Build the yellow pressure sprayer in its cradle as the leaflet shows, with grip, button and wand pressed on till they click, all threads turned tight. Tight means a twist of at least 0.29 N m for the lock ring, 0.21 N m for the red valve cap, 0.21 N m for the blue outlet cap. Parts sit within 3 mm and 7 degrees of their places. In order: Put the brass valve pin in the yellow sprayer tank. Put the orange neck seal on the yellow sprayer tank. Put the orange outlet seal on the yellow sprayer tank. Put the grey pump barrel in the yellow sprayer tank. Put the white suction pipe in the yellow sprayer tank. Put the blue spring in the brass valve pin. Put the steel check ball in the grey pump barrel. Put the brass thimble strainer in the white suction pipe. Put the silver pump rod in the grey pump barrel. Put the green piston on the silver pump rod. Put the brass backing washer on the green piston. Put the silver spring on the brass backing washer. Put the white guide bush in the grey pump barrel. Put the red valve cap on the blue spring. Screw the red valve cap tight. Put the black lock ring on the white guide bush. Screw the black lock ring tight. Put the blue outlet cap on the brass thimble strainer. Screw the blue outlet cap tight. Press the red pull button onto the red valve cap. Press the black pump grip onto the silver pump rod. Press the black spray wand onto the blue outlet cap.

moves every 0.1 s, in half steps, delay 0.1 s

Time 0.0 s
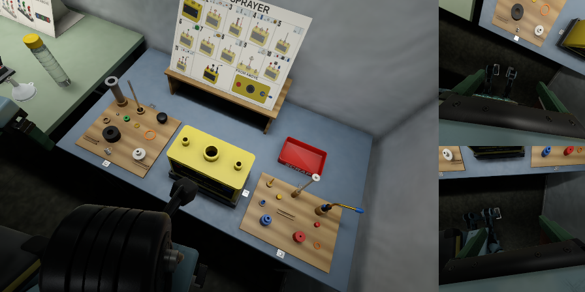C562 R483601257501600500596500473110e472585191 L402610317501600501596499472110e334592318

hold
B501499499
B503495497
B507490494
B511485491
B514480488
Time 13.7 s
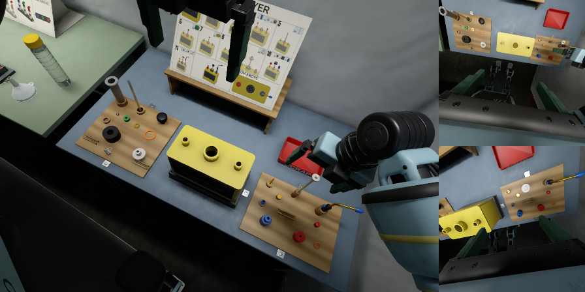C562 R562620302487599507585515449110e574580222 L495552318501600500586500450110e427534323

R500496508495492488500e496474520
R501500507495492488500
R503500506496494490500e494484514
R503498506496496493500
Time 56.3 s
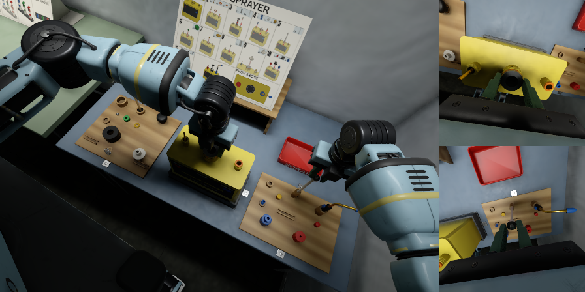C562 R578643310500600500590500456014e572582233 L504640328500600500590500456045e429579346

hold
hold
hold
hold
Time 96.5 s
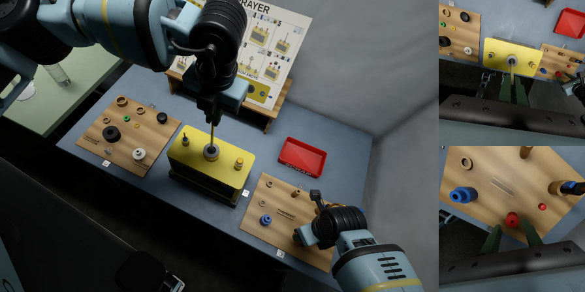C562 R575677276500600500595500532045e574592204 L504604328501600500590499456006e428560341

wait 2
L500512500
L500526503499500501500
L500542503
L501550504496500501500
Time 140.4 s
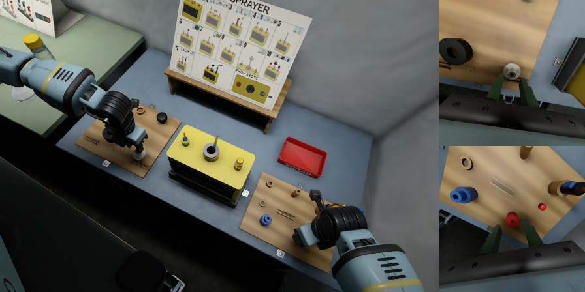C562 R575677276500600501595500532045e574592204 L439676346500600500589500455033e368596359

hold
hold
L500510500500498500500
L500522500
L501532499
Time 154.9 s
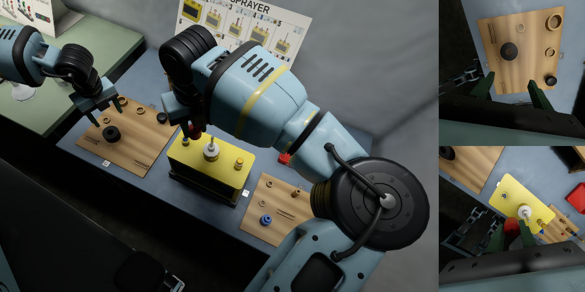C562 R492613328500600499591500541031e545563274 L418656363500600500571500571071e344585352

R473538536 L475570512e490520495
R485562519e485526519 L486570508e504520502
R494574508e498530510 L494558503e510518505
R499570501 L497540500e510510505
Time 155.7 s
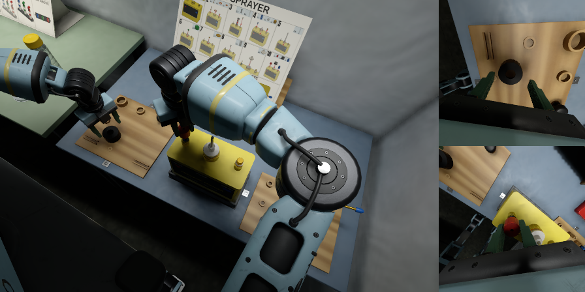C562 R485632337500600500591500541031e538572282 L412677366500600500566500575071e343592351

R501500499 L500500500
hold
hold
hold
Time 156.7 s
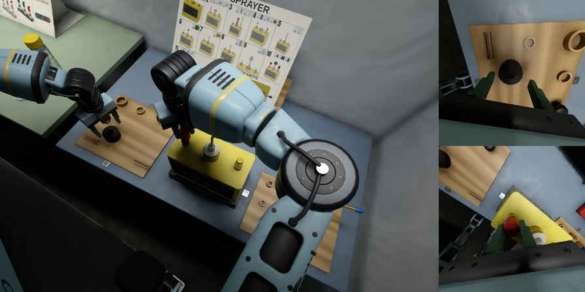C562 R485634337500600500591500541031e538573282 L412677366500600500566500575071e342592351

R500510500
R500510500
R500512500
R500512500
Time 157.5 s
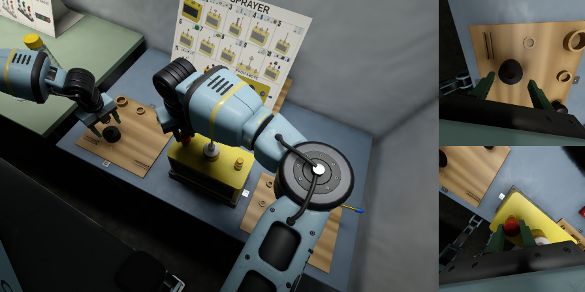C562 R485638337500600500591500541031e538576282 L412677366500600500566500575071e342592351

hold
hold
hold
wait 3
R499496501
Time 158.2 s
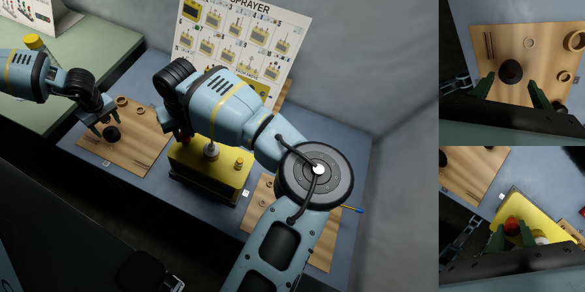C562 R485638337500600500591500541031e538576282 L412677366500600500566500575071e342592351

R497494500
hold
R499500499
R500506500
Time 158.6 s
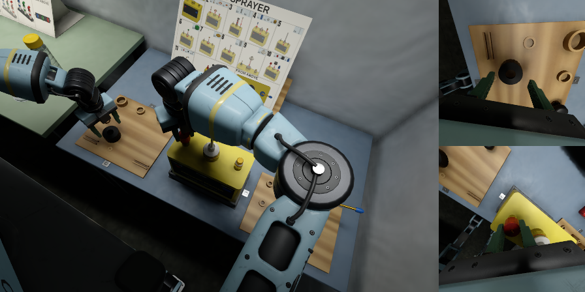C562 R485638337500600500591500541031e538576282 L412677366500600500566500575071e342592351

R500510500
R500510500
R500500500
hold
hold
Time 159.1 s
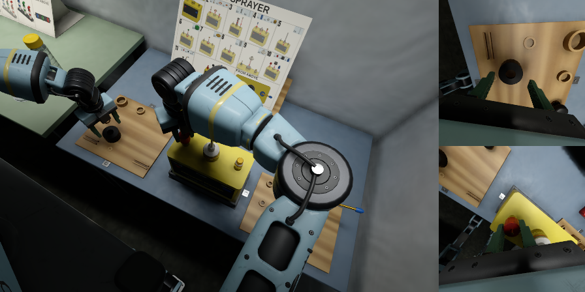C562 R484638337500600500591500541031e538576283 L412677366500600500566500575071e342592351

hold
hold
hold
hold
R501498499
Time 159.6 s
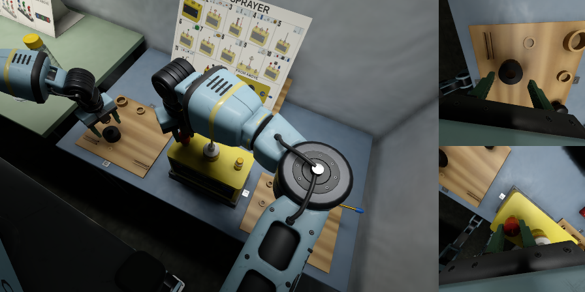C562 R484638337500600500591500541031e538576283 L412677366500600500566500575071e342592351

R501494499
hold
R501500499
R501506499
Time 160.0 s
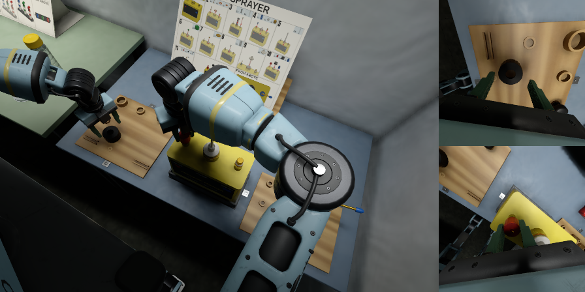C562 R485638337500600500591500541031e538576282 L412677366500600500566500575071e342592351

R500508500
R500510500
R500512500
R500500500
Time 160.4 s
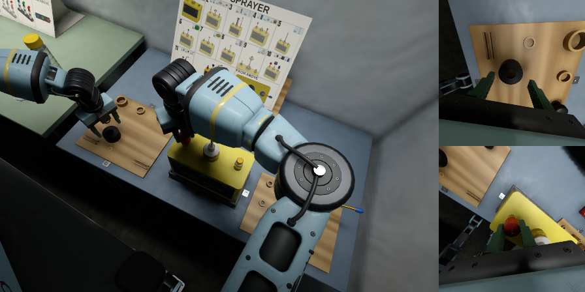C562 R485638337500600500591500541031e538576282 L412677366500600500566500575071e342592351

hold
hold
hold
hold
hold
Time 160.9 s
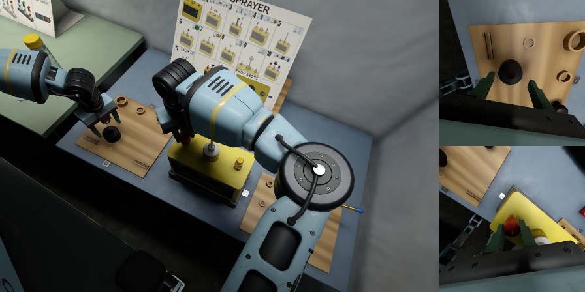C562 R485638337500600500591500541031e538577282 L412677366500600500566500575071e342592351

R500498500
R501496501
R500494503
hold
R500502503
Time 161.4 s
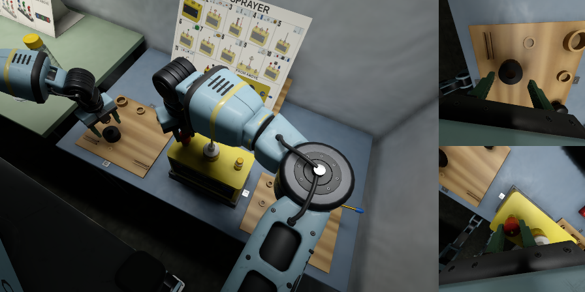C562 R485638337500600500591500541031e538576282 L412677366500600500566500575071e342592351

R500508503
R500510500
R500510500
R500500500
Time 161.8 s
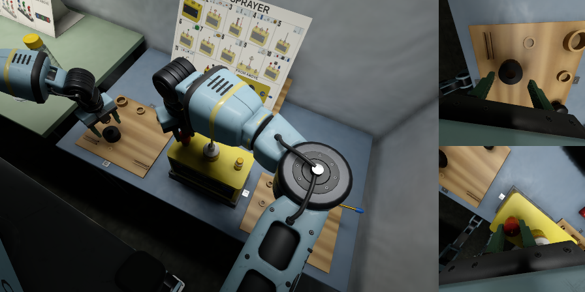C562 R485638337500600500591500541031e538577283 L412677366500600500566500575071e342592351

hold
hold
hold
hold
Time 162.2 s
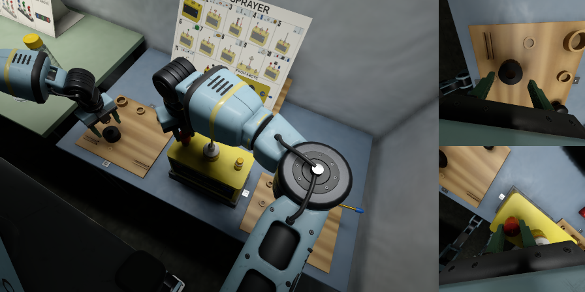C562 R485638337500600500591500541031e538577283 L412677366500600500566500575071e342592351

hold
hold
R500496500
R501494499
R503496497
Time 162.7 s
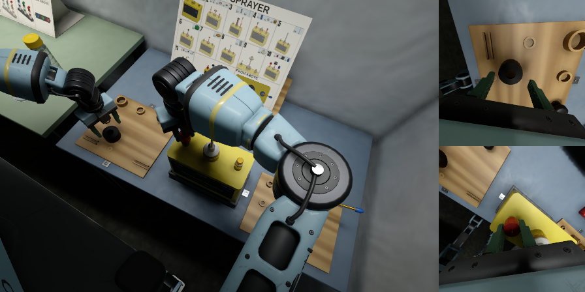C562 R485638337500600500591500541031e538577283 L412677366500600500566500575071e342592351

R503502497
R501506499
R500508500
R500510500
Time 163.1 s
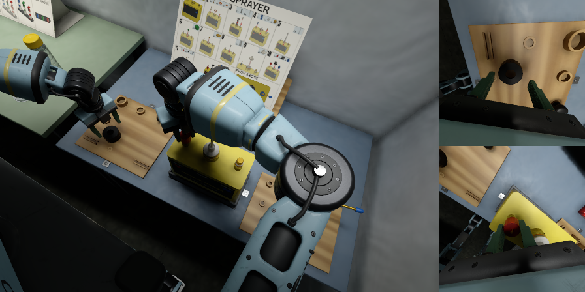C562 R485638337500600500591500541031e539577282 L412677366500600500566500575071e342592351

R500500500
hold
hold
hold
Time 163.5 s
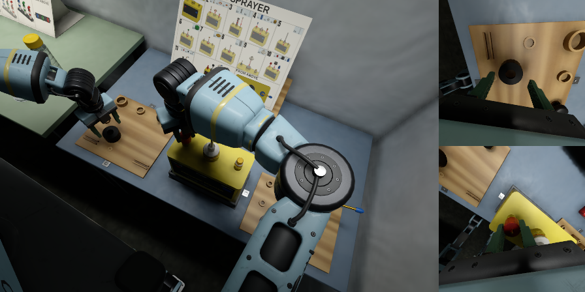C562 R485638337500600500591500541031e539577282 L412677366500600500566500575071e342592351

hold
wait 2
R499498501
R497496500
hold
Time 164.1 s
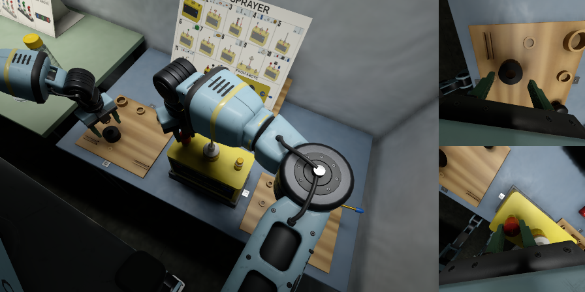C562 R485638337500600500591500541031e538577282 L412677366500600500566500575071e342592351

R499498499
R499502499
R499506499
R500510500
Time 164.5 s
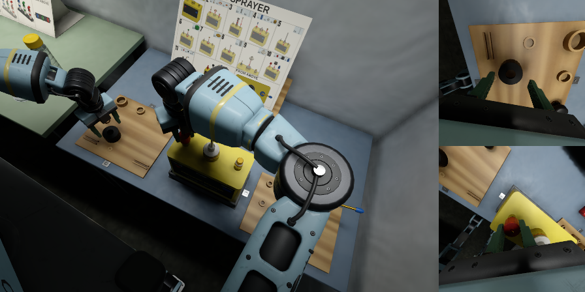C562 R485638337500600500591500541031e538577282 L412677366500600500566500575071e342592351

R500510500
R500500500
hold
hold
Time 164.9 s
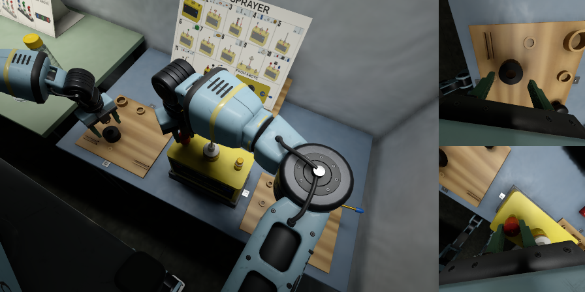C562 R485638337500600500591500541031e538577282 L412677366500600500566500575071e342592351

hold
hold
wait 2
R500496500
R501494501
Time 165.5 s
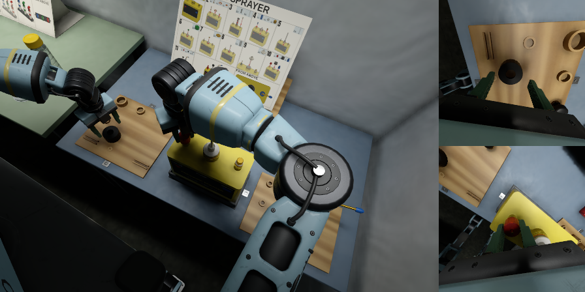C562 R485638337500600500591500541031e538577282 L412677366500600500566500575071e342592351

R503496503
R503500503
R503506503
R501510501
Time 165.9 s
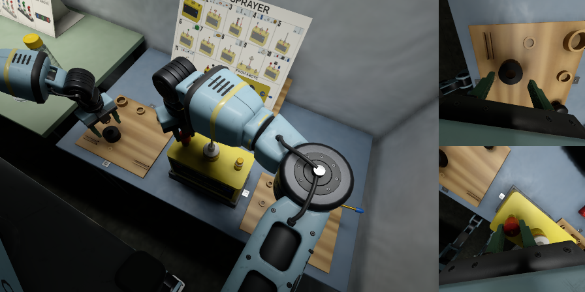C562 R485638337500600500591500541031e538577282 L412677366500600500566500575071e342592351

R500510500
R500500500
hold
hold
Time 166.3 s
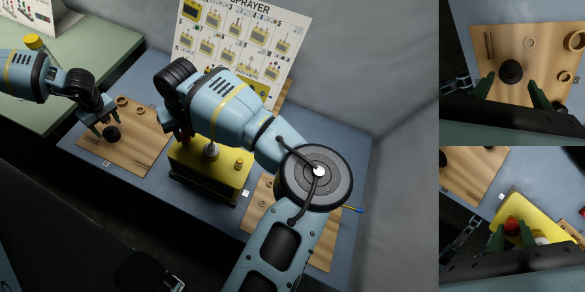C562 R485638337500600500591500541031e538577282 L412677366500600500566500575071e342592351

hold
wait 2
R497498500
hold
R499498499
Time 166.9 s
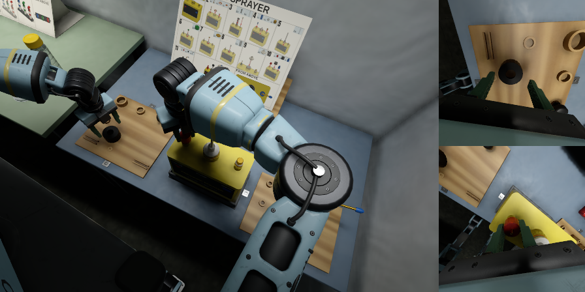C562 R485638337500600500591500541031e538577282 L412677366500600500566500575071e342592351

R497500497
hold
R500504500
hold
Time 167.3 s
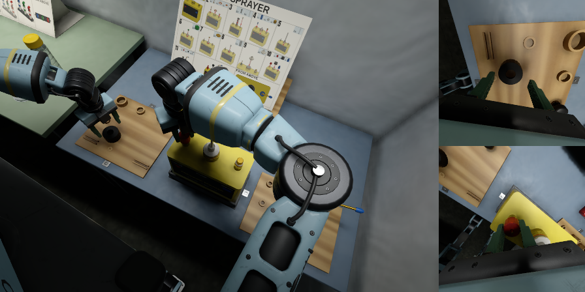C562 R485638337500600500591500541031e538577282 L412677366500600500566500575071e342592351

R500504500
hold
hold
R500504500
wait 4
R501504501
hold
R503504500
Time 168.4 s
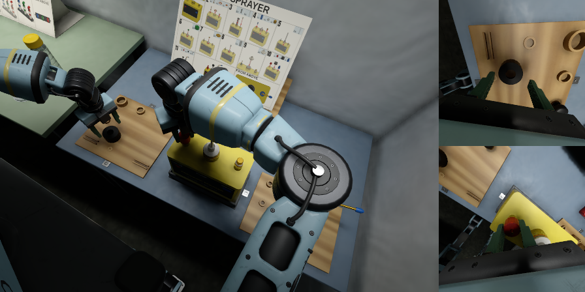C562 R485638337500600500591500541031e538578283 L412677366500600500566500575071e342592351

hold
hold
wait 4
R500502500
R500506500
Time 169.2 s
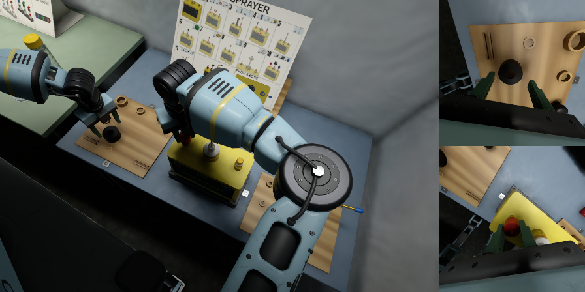C562 R485639337500600500591500541031e538578282 L412677366500600500566500575071e342592351

R500508500
R500510500
R500508500
R500500500
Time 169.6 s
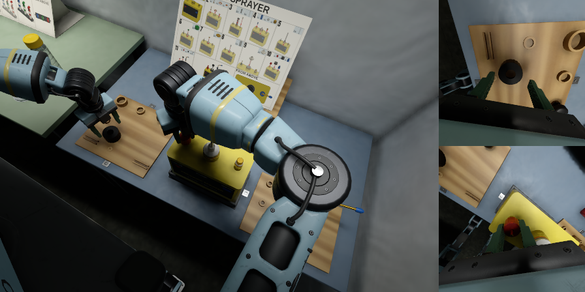C562 R485640337500600500591500541031e539579282 L412677366500600500566500575071e342592351

hold
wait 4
R500500500500508500500
R500500500500546500500
R500500500500586500500
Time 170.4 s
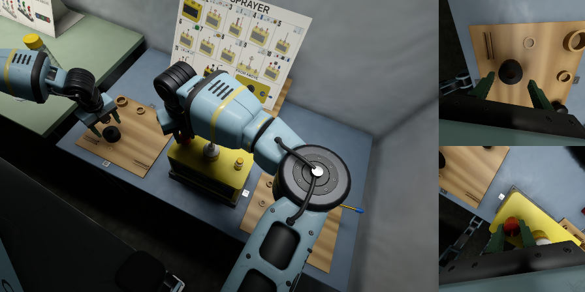C562 R485640337500600500594500535031e539579282 L412677366500600500566500575071e342592351

R500500500500604500500e497488500
R501500499500608500500
R501500499499610499500
R501500499499612499500e499494501
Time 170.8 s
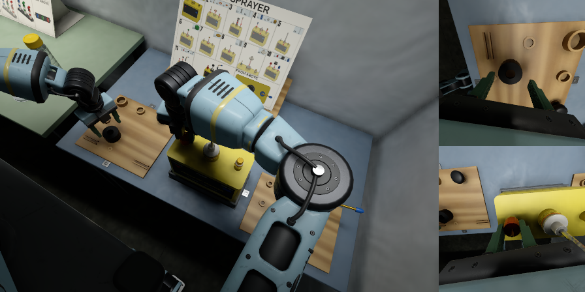C562 R485640337499600500592500460031e539577282 L412677366500600500566500575071e343591351

R501500499500612497500
R501500499500610497500e496488501
R501500499499610499500
R501500499499610499500e493482501
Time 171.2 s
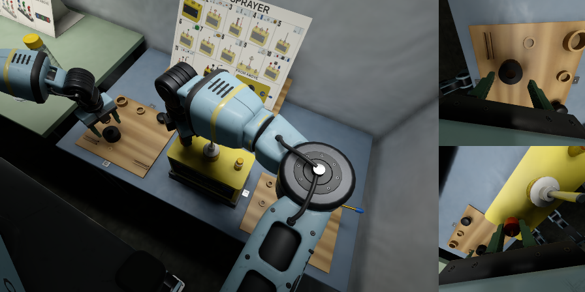C562 R485640337499600500533500405031e539576282 L412676366500600500566500575071e342592351

R501500499499610499500
R501500499499602499510
R500500500499564499509
R500500500500524500500
